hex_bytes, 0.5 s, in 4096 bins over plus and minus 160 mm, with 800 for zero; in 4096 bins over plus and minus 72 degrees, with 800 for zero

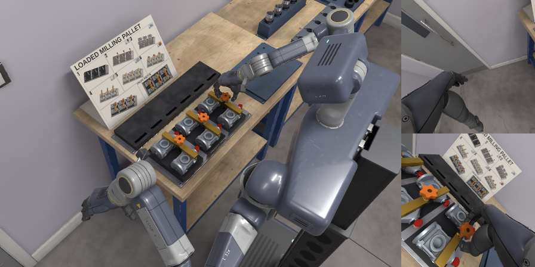R 138 1112 997, 2 100 0, -90 2 44, 43, tips 14 17 124, 24 75 125, 6 76 126, -10 41 63, -22 40 56. L -210 943 413, 7 99 -13, 97 -10 -24, 96, tips 15 12 123, 21 -106 124, 4 -106 125, -13 -107 122, -28 -104 102. Base. Camera 1215, 3 81 59, 100 -3 0

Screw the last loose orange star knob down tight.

7FA80E7FE7F07FE4CD8C68008008008008008008008008008017F181C8037F482C7FE7F7804800800800000800800800800800800800800800800800800800800800800800800
